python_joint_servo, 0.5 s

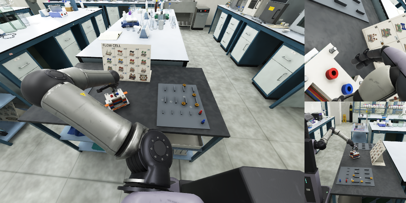R joints 122 12 -67 103 106 -37 -77, 351 -571 115, 0 -1 -100, 58 -82 1, 64, tips 12 1 105, 20 77 106, 6 78 106, -8 34 55. Torso joints 714. Base. Head -86 49. Camera 56 -80 604, 5 -66 -75, -100 -7 0
arm.servo_j([2.127, 0.214, -1.163, 1.798, 1.850, -0.654, -1.342])
arm.gripper.move(0.064)
arm.move_thumb(0.012, 0.001, 0.105)
arm.move_index(0.020, 0.077, 0.106)
arm.move_middle(0.006, 0.078, 0.106)
arm.move_ring(-0.008, 0.034, 0.055)
torso.move(0.714)
base.move(0.000, 0.000, 0.000)
head.move(-1.499, 0.852)

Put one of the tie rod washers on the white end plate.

arm.servo_j([2.131, 0.211, -1.166, 1.798, 1.839, -0.655, -1.334])
arm.gripper.move(0.063)
arm.move_thumb(0.012, -0.004, 0.105)
arm.move_index(0.017, 0.083, 0.106)
arm.move_middle(0.004, 0.057, 0.097)
arm.move_ring(-0.008, 0.034, 0.054)
head.move(-1.498, 0.851)
